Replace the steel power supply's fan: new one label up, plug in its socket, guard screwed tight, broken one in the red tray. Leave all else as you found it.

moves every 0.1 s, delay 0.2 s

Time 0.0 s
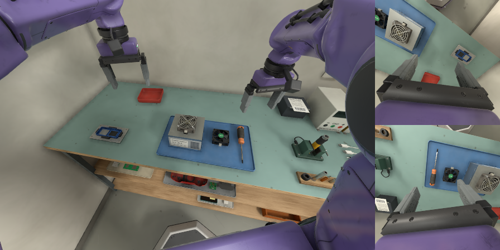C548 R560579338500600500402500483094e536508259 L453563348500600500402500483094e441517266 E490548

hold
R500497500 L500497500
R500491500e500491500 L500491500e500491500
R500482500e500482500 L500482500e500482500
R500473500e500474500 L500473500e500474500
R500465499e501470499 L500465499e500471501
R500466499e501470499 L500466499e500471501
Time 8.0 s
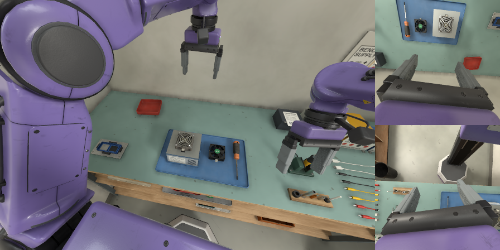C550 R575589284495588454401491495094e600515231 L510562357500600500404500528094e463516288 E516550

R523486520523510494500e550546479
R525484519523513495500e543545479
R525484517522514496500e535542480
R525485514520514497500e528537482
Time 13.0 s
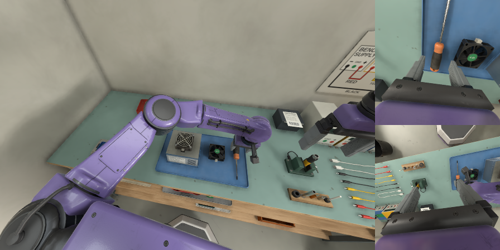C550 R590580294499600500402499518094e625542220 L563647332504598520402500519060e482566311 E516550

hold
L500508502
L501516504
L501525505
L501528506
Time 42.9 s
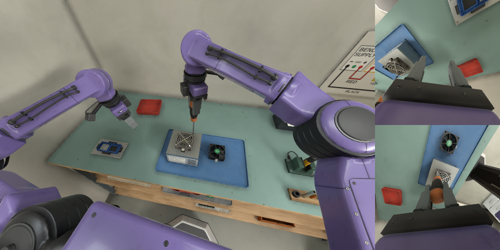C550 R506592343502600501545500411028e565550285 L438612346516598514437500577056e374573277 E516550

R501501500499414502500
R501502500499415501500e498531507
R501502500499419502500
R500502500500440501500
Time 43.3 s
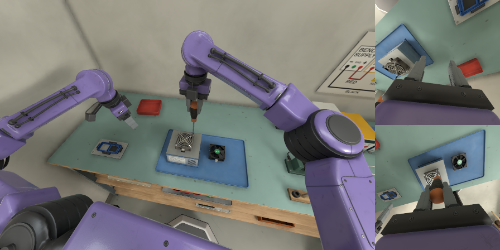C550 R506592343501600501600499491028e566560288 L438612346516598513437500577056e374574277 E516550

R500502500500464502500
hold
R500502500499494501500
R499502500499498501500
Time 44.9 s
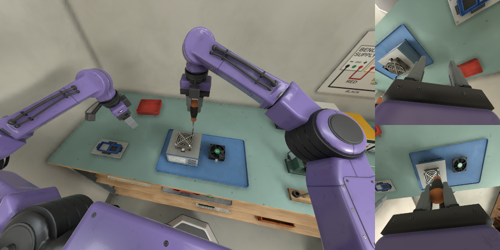C550 R506590343500600501593501464028e565553286 L438612346516598513437500577056e374573277 E516550

R500499500499585500500e493477491
R500499501499585500500
R501499501499585500500
R501499501500585500500e490479490
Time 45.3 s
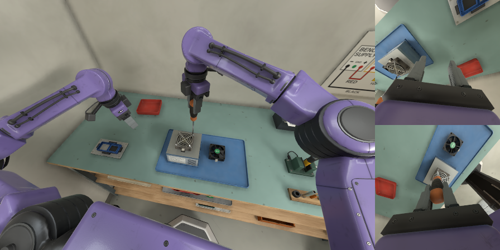C550 R506590343500600500530500405028e564545283 L438612346516598513437500577056e374573277 E516550

R501499501500585500500
R501499500500585500500
R501499500500585500500e487482490
R501499500500585500500
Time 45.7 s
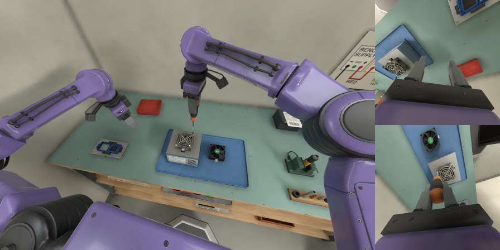C550 R506590343500600500444500417028e560539280 L438612346516598513437500577056e374573277 E516550

R501499500499584500500
R501499500499584500500e485484489
R501499500500585500500
R501499500500585500500
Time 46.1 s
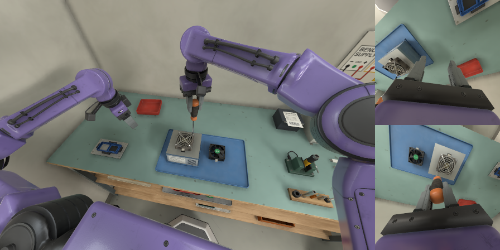C550 R506590344500600499400500491028e556533276 L438612346516598513437500577056e374573277 E516550

R501500500500585500500e485488489
R502500500500581500500e491492493
R501503500500560500500
R501506500500531500500
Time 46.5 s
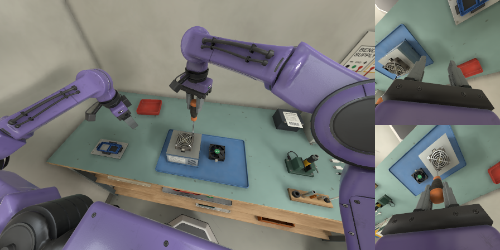C550 R506591344499600499431500572028e551530273 L438612346516598513437500577056e374574277 E516550

R501506500500490500500
R500504500500456500500e512509509
R499501500500432500500e516513512
R499501500500421500500
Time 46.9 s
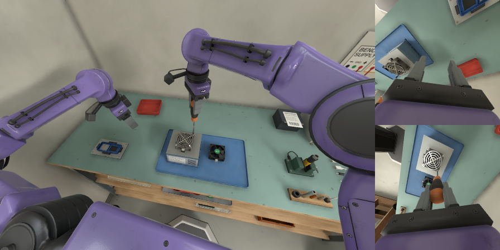C550 R506592344499600500456500590028e552530273 L438612346516598513437500577056e374573277 E516550

R500501500500416501500
R500501500499415501500e517519513
R499501500500414501500
R499501500500414501500
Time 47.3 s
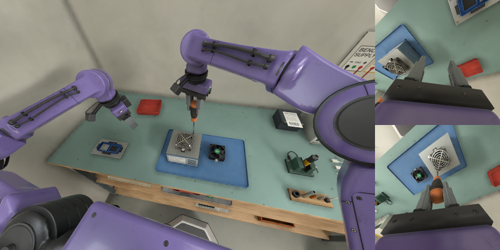C550 R506592344500600499405500531028e557534277 L438612346516598513437500577056e374574277 E516550

R499501500499414501500
R499501500499414501500
R499501500500414501500e512520511
R499501500500414501500
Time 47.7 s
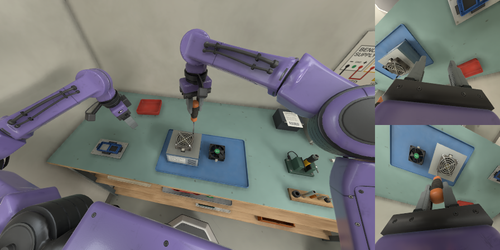C550 R506592344501600500417501445028e560539280 L438612346516598513437500577056e374573277 E516550

R500501499500414501500e514523511
R500501499500415501500
R500501499500414501500e512527511
R500501500499414501500
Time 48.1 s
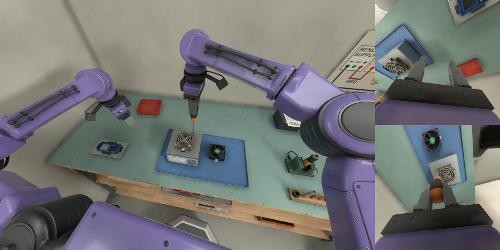C550 R506592343502600500491501400028e563545283 L438612346516598514437500577056e374573277 E516550

R500501500499414501500
R500501500499414501500e504529509
R500502499500414501500
R500502499500414501500e503533508
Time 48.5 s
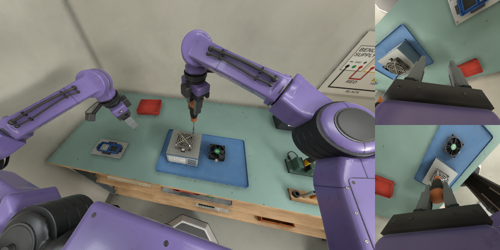C550 R506592343501600501572500430028e565552286 L438612346516598513437500577056e374573277 E516550

R501502500499415501500
R501501500499419501500
R501498500499439501500
R500495500499467501500e497509501
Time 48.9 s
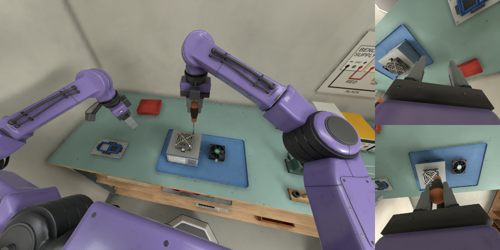C550 R506592343501600502599499512028e565561288 L438612346516598513437500577056e374573277 E516550

R500494499499508501500e499497499
R499495499500543501500e502486497
R499497499500568500500e503478495
R500498500500579500500
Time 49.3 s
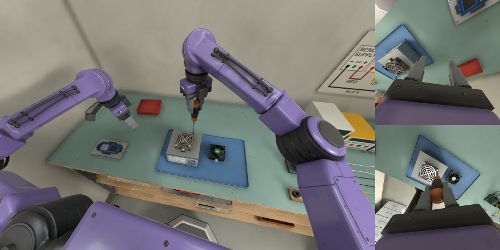C550 R506591343499600500591500542028e565561288 L438612346516598513437500577056e374573277 E516550

R500499501500583500500e500473493
R500499501500584500500
R500499500500585500500e497474492
R500499500500585500500
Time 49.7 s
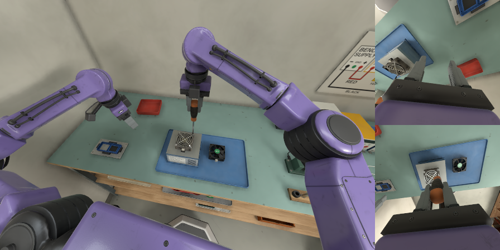C550 R506590343500600501593500464028e565554286 L438612346516598513437500577056e374573277 E516550

R500499500500585500500e494476491
R500499501500585500500
R500499501500585500500e490478491
R501499501500585500500
